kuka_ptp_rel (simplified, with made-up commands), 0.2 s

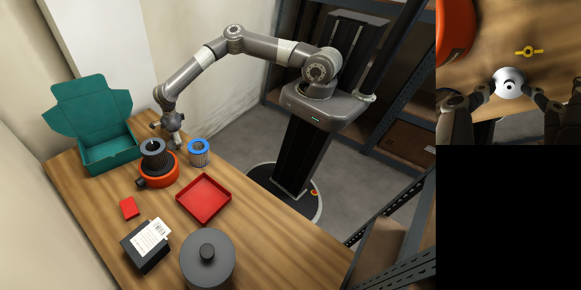R joints 80 85 68 85 121 -81 -51, 535 -395 29, 0 1 -100, -24 -97 -1, 52, tips 0 -38 176, 30 125 157, 0 36 178, -30 124 157. Torso joints 839. Base. Camera 884 342 811, -46 -52 -72, -76 65 1

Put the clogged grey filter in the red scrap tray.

PTP_REL {A1 0.67, A2 -1.80, A3 0.63, A4 1.39, A5 1.27, A6 -0.18, A7 0.82}
GRIP(88.2)
SET_thumb({thumb_x 0.0, thumb_y -17.5, thumb_z 0.0})
SET_middle({middle_x 0.0, middle_y 16.9, middle_z 0.0})
